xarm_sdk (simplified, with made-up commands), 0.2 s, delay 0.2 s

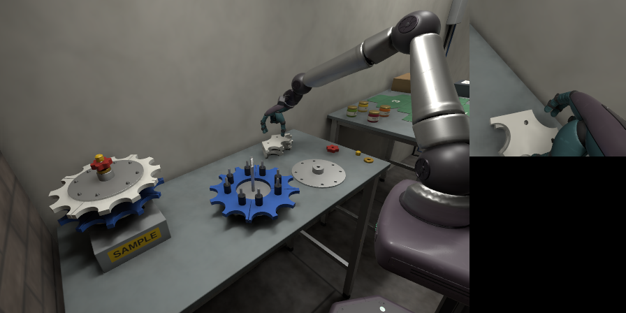R 622 -233 943, 0 0 -100, 100 -3 0, 70, tips 15 4 124, 24 89 125, 6 90 125, -10 40 66, -22 39 59. Base. Camera 128 619 1374, 57 -67 -48, -79 -61 -8
arm.set_servo_cartesian([622.5, -233.3, 943.3, -179.8, 0.1, 88.3])
arm.set_gripper_position(618)
arm.move_thumb(14.7, 4.4, 124.2)
arm.move_index(24.1, 88.9, 125.1)
arm.move_middle(6.3, 89.6, 125.4)
arm.move_ring(-9.8, 40.4, 65.8)
arm.move_little(-21.6, 39.0, 59.2)
base.move(0.0, 0.0, 0.0)

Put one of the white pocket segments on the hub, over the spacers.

arm.set_servo_cartesian([624.2, -241.8, 940.9, -179.7, -0.1, 87.7])
arm.set_gripper_position(620)
arm.move_thumb(14.8, 4.4, 124.2)
arm.move_index(24.1, 89.1, 125.1)
arm.move_middle(6.3, 89.8, 125.5)
arm.move_ring(-10.0, 40.2, 65.4)
arm.move_little(-20.7, 38.9, 59.3)
